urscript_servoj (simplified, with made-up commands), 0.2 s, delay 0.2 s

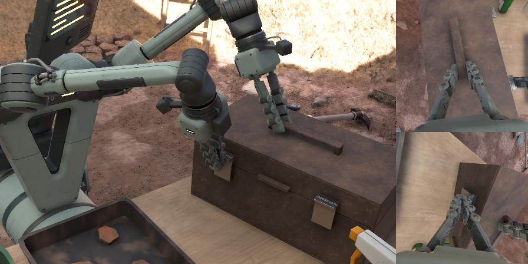R joints 121 -8 -111 30 -31 95 -154, 620 130 148, -11 40 -91, -23 88 42, 5. L joints -33 140 56 85 105 -81 51, 638 281 202, 51 14 -85, 27 -96 0, 21. Torso joints 224. Camera 1253 -452 705, -67 55 -50, 61 79 6
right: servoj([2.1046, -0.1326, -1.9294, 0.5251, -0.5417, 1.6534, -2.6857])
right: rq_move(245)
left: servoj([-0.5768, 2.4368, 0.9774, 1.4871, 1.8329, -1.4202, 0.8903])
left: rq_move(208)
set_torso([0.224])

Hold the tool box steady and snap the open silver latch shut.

right: servoj([2.1015, -0.1075, -1.9194, 0.5528, -0.5368, 1.6354, -2.6925])
right: rq_move(241)
left: servoj([-0.5893, 2.4366, 0.9738, 1.4880, 1.8491, -1.4202, 0.8818])
left: rq_move(120)
